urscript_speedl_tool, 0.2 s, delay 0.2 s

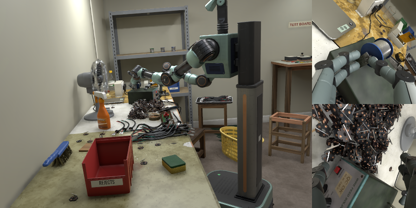R -56 408 2074, -55 76 -33, -66 -64 -39, 126, tips 0 -73 146, 12 72 146, -12 72 146. L -194 344 2144, -19 54 82, 71 -50 50, 15, tips 0 17 145, 12 -15 146, -12 -15 147. Base. Camera 502, -2 23 97, 100 7 0

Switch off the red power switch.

speedl(in_tool([-0.019, 0.014, 0.022, 0.00, 0.00, 0.00]), a=5) # right
rq_move(0) # right
set_thumb([0.000, 0.000, 0.000]) # right
set_index([0.000, 0.000, 0.000]) # right
set_middle([0.000, 0.000, 0.000]) # right
speedl(in_tool([-0.034, -0.028, 0.025, 0.01, -0.01, -0.01]), a=5) # left
rq_move(246) # left
set_thumb([0.000, 0.000, 0.000]) # left
set_index([0.000, 0.000, 0.000]) # left
set_middle([0.000, 0.000, 0.000]) # left
set_base([0.000, 0.002, 0.00])
